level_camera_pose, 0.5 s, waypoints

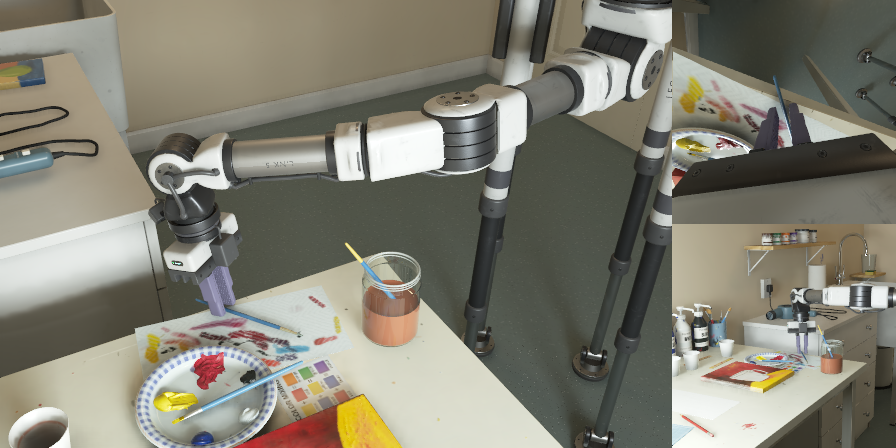R -168 658 752, 17 98 -8, 43 0 90, 16. Camera 675, 0 57 82, 100 0 0
R458664438517598492543500590016

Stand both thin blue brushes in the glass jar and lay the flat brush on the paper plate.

R458665438516598492542500591000
